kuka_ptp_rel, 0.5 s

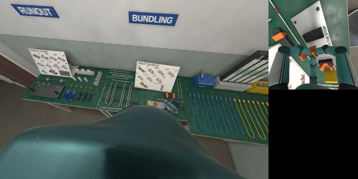R joints 35 9 74 -1 -37 -164, 457 -237 843, 20 5 -98, -68 72 -10, 14, tips 0 -16 136, 12 7 136, -14 8 137. Torso joints 824. Base. Camera 92 17 1700, 46 13 -88, 27 -96 0

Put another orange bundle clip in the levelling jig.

PTP_REL {A1 4.67, A2 0.84, A3 -3.49, A4 1.13, A5 3.63, A6 -0.07}
GRIP(0.0)
SET_thumb({thumb_x 0.0, thumb_y -1.5, thumb_z 0.6})
SET_index({index_x 1.5, index_y 1.0, index_z 1.5})
SET_middle({middle_x -2.5, middle_y 1.0, middle_z 2.0})
